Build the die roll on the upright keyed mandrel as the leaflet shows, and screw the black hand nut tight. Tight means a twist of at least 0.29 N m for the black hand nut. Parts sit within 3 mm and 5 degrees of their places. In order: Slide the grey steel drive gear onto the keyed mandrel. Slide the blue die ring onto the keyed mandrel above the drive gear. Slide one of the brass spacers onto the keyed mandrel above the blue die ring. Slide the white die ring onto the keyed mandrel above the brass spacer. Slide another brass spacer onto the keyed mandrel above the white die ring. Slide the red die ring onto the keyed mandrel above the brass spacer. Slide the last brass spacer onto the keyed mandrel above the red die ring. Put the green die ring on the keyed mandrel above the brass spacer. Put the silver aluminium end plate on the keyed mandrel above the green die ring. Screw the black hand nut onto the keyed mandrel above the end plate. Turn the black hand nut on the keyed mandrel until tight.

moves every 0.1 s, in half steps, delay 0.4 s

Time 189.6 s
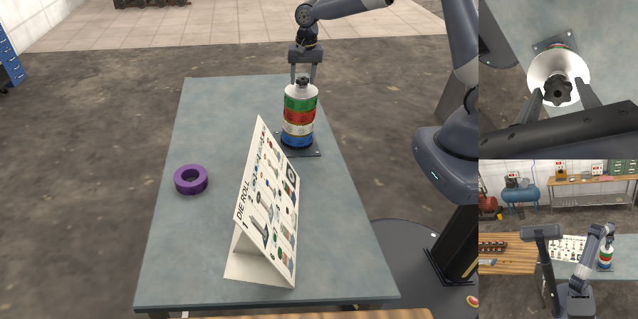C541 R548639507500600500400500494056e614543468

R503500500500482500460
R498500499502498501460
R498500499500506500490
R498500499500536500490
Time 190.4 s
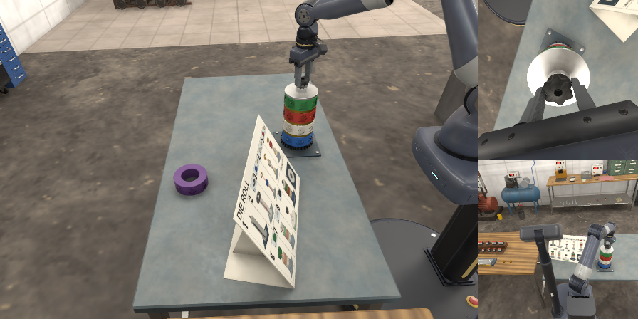C541 R548639508501600500423500437045e614544468

R498500499501614498500
R498500499501614498500
R498500499500616500500
R500500497500618500500
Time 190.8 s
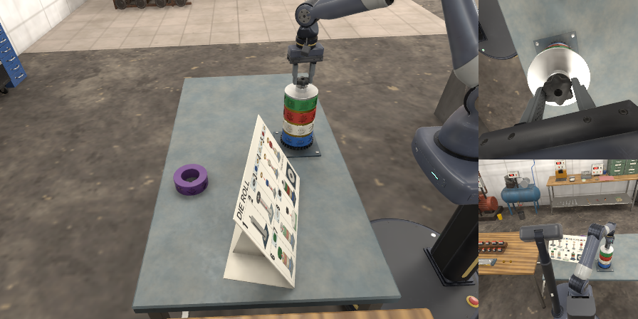C541 R548639508500600500400500499044e614543468

R501500498500616500500
R501500498498616499500
R500500500498616499500
R500500497500614500500
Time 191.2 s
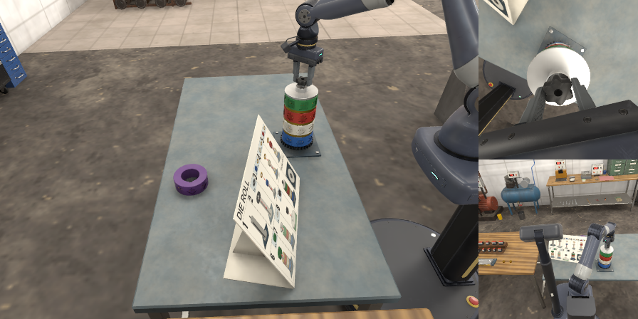C541 R548639508500600500433500575044e614543468

R500500497500614500500
R500500497498616499500
R500500497498614499500
R501500498500614500500
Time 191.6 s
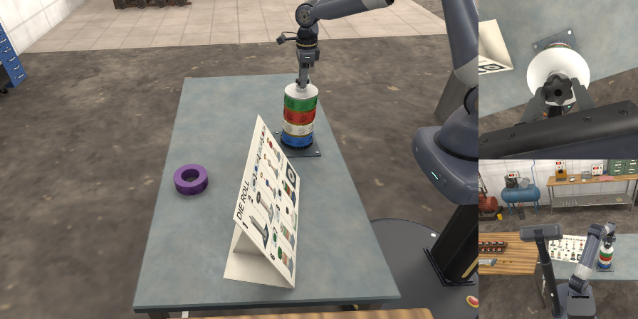C541 R548639508500600501524499597044e614543468

R498500499501616498500
R500500497501616498500
R500500497501616498500
R500500497500614500500
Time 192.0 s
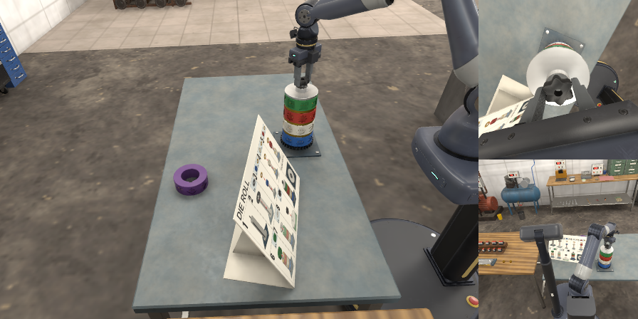C541 R548639508500600500589500545044e614543468

R500500497498616499500
R500500497498614499500
R500500497498614499500
R500500497498616499500
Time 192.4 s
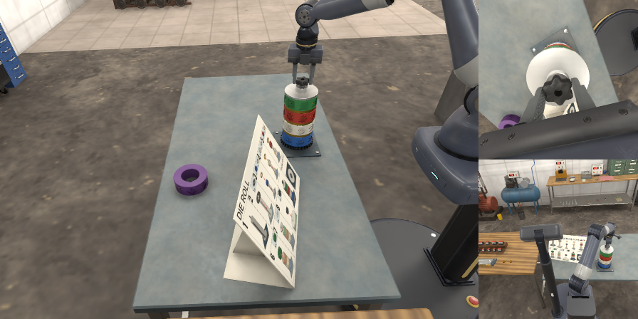C541 R548640508500600501596500472044e614543468

R500500497498614499500
R500500497498602499500
R498500499498586499500
R498500499498552499500
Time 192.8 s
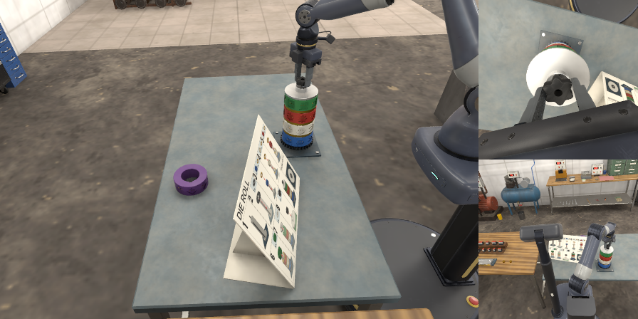C541 R548640508500600501542501409044e614543468

R498500499500518500500
hold
hold
R498500499500500500512
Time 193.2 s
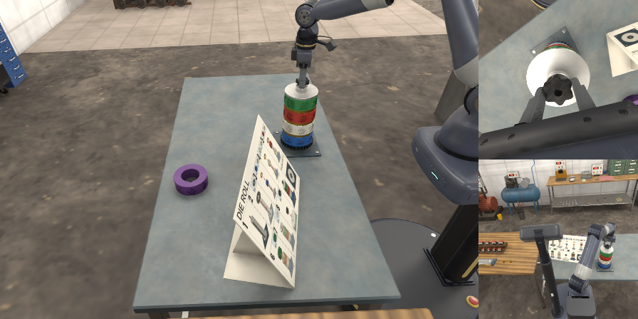C541 R548640508500600500473500404044e614543468

hold
hold
R503498500
R503498500500492500500
R503498500499464502500
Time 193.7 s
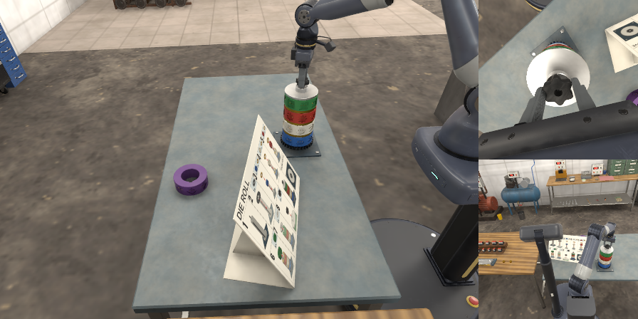C541 R548640507500600500470500405049e614544468

R501498498499430502500
R503498500500404500500
R502498501502392501500
R500500500499388502500
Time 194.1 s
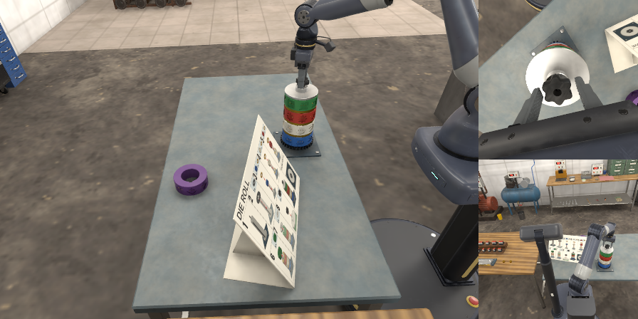C541 R548640507501600500472500404056e614544468

R501500498499384502500
R503500500500384500500
R503498500500388500500
R500498500499386502500
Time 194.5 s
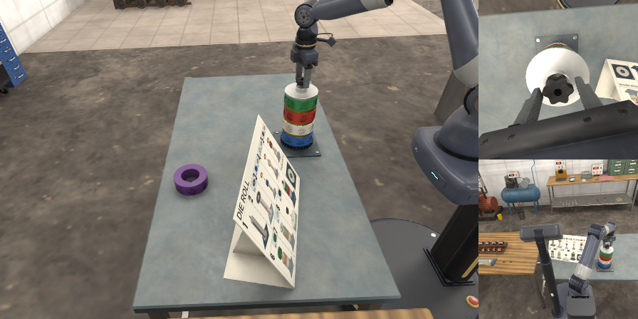C541 R548640507500600500545500411056e614544468

R500498500499386502500
R503498500500386500500
R503498500500386500500
R501500498499384502500
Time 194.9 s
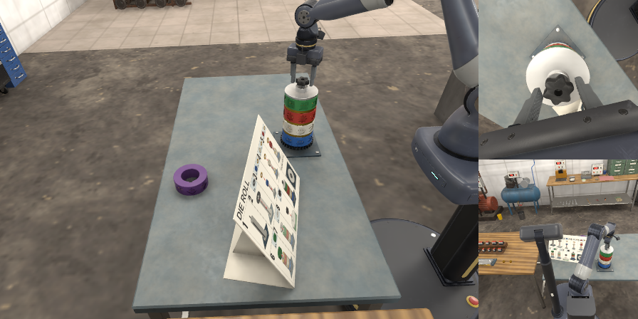C541 R548640507500600500597500476056e614544468

R501500498499386502500
R503498500500386500500
R502498501500384500500
R500498500499386502500
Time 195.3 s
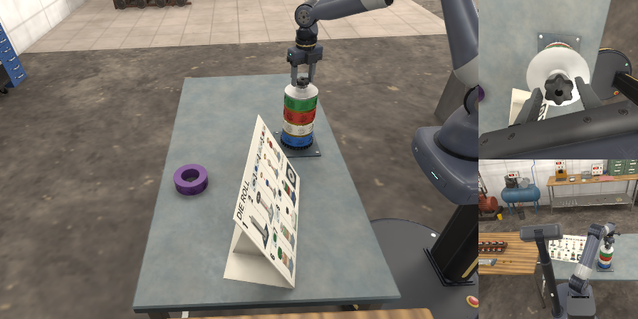C541 R548640507500600500581500558056e614544468

R501500498499386502500
R503498500500384500500
R503498500502384501500
R501500498499384502500
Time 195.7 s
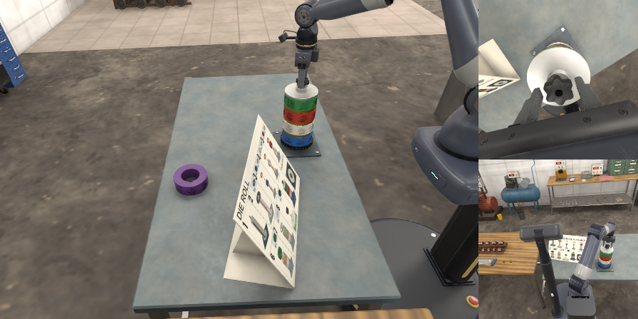C541 R548640507500600500510500600056e614544468

R501500498499386502500
R502498501500386500500
R502498501502386501500
R501498498499386502500
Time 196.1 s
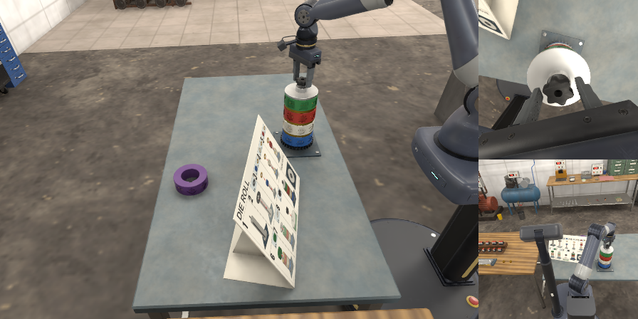C541 R548640507500600500438500579056e614544468

R501498498499388502500
R502500501500398500500
R503500500500416500460
R501498498499448502460
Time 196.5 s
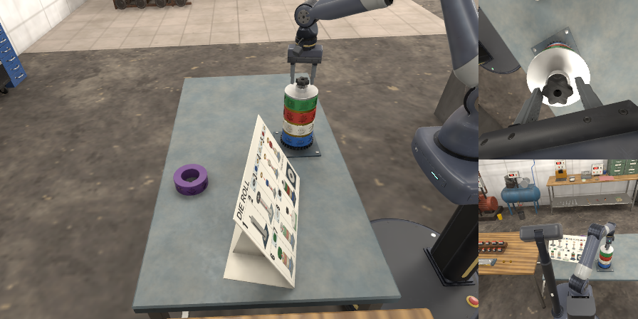C541 R548640507500600500400500494056e614544468

R503498500499482502460
R498498499502498501460
R498498499502506501490
R498498499500536500490
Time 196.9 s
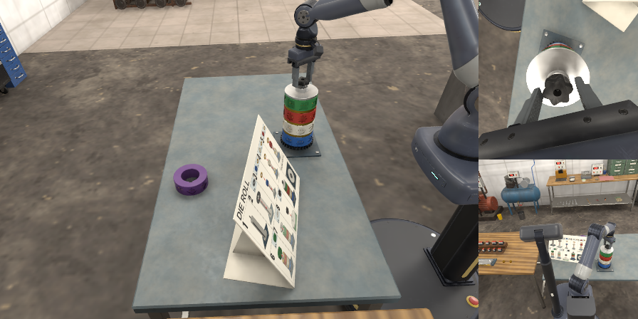C541 R548640507501600500424501435051e613544468

R498498499500570500490
R500498500500596500500
R500498500501610498500
R500498500501616498500
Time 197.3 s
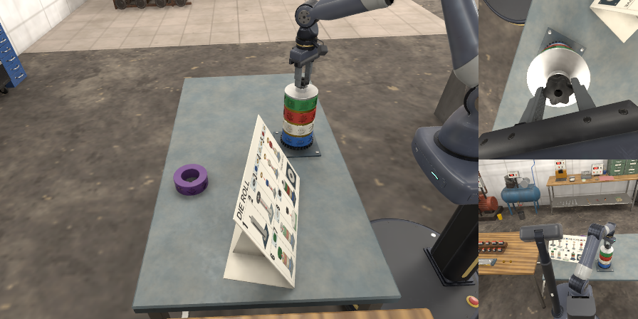C541 R548640507500600500429500430044e614544468

R500498500501618498500
R500498500501616498500
R500498500501616498500
R500498500500616497500
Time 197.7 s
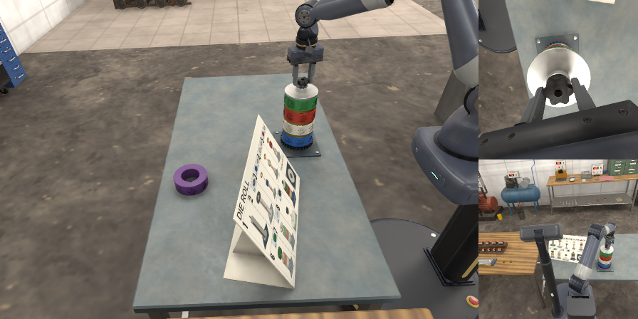C541 R548640507500600500401500487044e614544468

R500498500498618499500
R501498498500616500500
R501498498500616500500
R501498498500614500500
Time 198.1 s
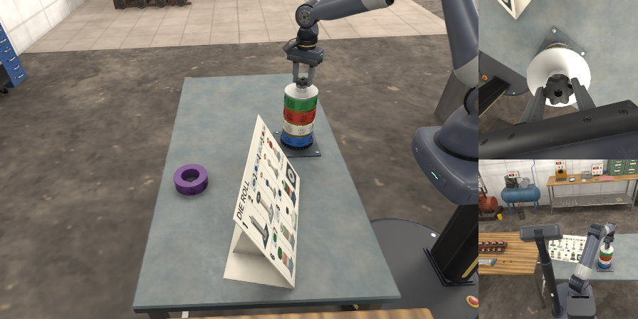C541 R548640508500600500433500574044e614544468

R501498498500614500500
R501498498500616500500
R501498498500614500500
R501498498500614497500
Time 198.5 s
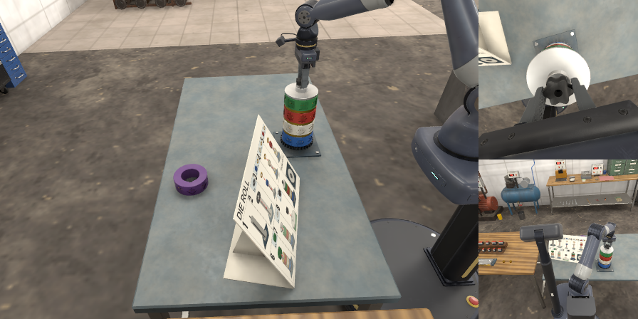C541 R548640508500600500514500599044e614543468

R500498497500614497500
R500498497501614498500
R500498497501616498500
R500498497501614498500
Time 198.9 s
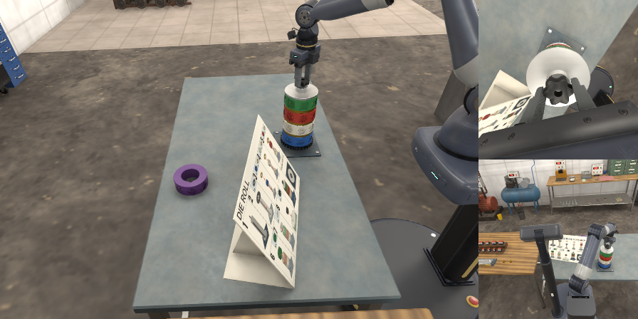C541 R548640508500600500578500563044e614543468

R500498497500614500500
R500498497498614499500
R500498497498614499500
R500498497500614500500
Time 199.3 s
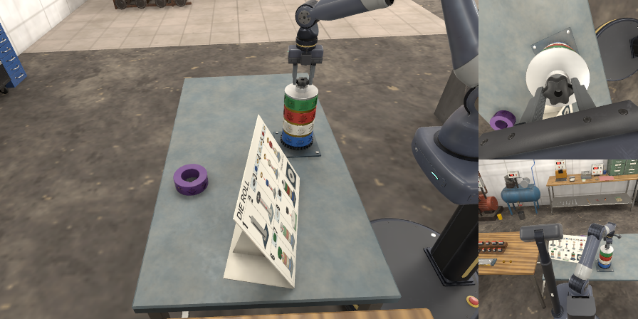C541 R548640508500600500596500472044e614544468

R498498499500612500500
R498498499500602500500
R498498499500586500500
R498498499500552500500
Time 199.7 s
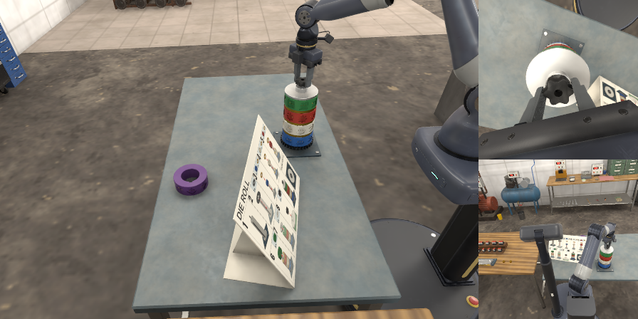C541 R548640508500600501541500409044e614544468

R498498499500518500500
hold
hold
R498498499500500500512
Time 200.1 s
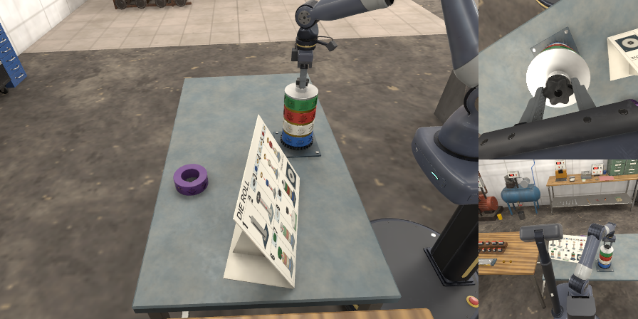C541 R548640508500600500473500404044e614544468

hold
hold
R503500500500498500500
R503498500500480500500
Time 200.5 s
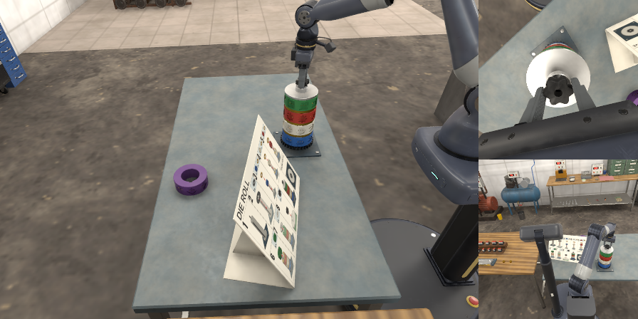C541 R548640508500600500470500405044e614544468

R503498500500446500500
R503498500499416502500
R501500498499396502500
R500498500500388500500
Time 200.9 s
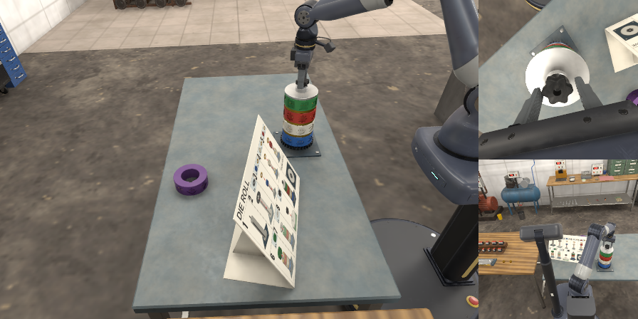C541 R548640507500600500472500404056e614544468

R500498500500384500500
R503500500499386502500
R503500500499384502500
R503498500499384502500
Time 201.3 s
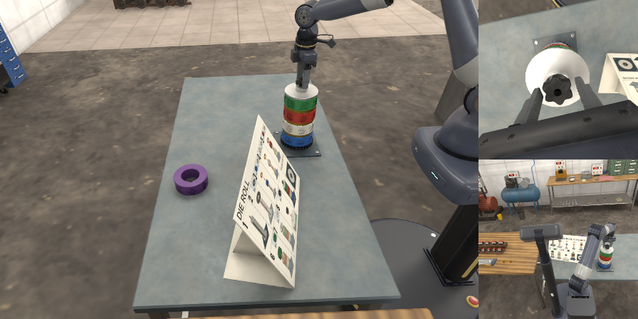C541 R548640507500600500525500403056e614544468

R501498498500384500500
R503498500500386500500
R500498500499384502500
R502498501499386502500
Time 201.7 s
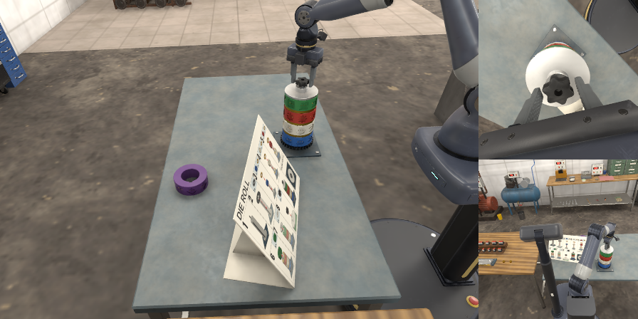C541 R548640507500600500590500456056e614544468

R503500500500384500500
R503500500500384500500
R501500498499386502500
R500498500499392502500
